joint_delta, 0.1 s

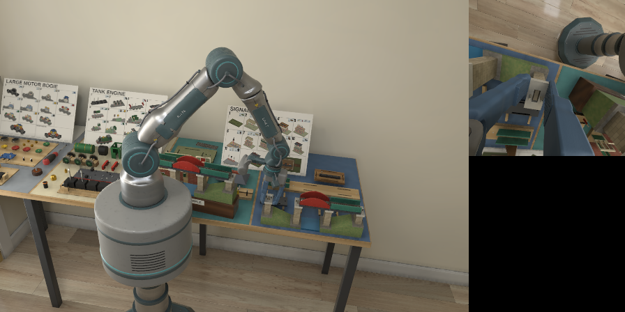R joints 90 38 114 5 34 -72, 44 -472 112, 5 10 -99, 37 92 11, 30. Torso joints 248. Base. Camera -1202 -16 1102, 83 -21 -52, -22 -97 5

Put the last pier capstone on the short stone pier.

R500501500500499500510 B500500500
